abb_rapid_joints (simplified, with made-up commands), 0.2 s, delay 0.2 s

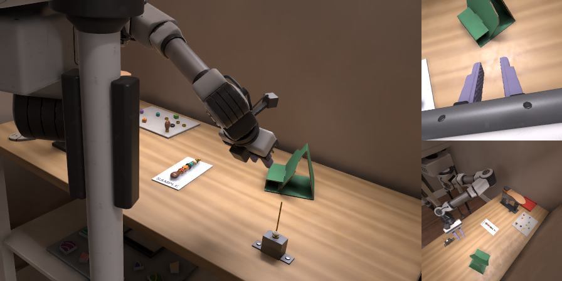R joints -12 108 97 143 126 86 -113, 537 -315 142, 63 -29 -72, -41 -91 0, 26. Torso joints 625. Base. Camera -351 -400 572, 89 20 -41, 26 -96 9
MoveAbsJ [-12.1,108.3,96.8,142.9,126.3,86.2,-113.2], v10, fine, tool0;
g_MoveTo 25.7;
Set_torso [625.1];
Set_base [0.0,0.0,0.0];

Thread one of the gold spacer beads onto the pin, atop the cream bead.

MoveAbsJ [-26.7,108.2,99.4,138.9,130.4,76.9,-105.3], v300, fine, tool0;
